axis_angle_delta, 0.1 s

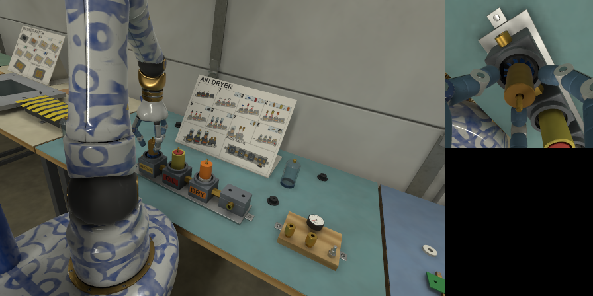R 375 184 113, 0 0 -100, 50 -87 0, 44, tips 0 -30 147, 26 15 147, -26 15 147. Base. Camera -152 -301 510, 80 36 -48, 47 -87 13

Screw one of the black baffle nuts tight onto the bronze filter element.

position: 0.0 0.0 1.6; gripper: 4.5; thumb: 0.0 0.0 0.0; index: 0.0 0.0 0.0; middle: 0.0 0.0 0.0
base: 0.0 0.0 0.0
